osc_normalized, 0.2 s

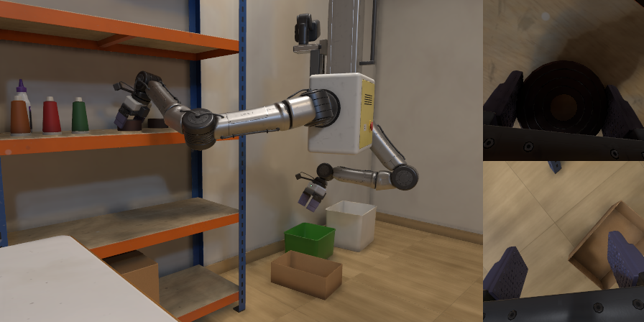R 181 -155 450, 39 33 -86, 64 -77 0, 94. L 702 391 827, 57 5 -82, 8 -100 0, 85. Base. Camera -320 1403 871, 47 -87 -14, -88 -47 0

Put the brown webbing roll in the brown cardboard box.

[0.000, 0.000, 0.000, 0.000, 0.000, 0.000, -1.00, -0.120, -0.001, 0.113, -0.003, -0.001, 0.013, -0.60, 0.000, 0.000, 0.000]
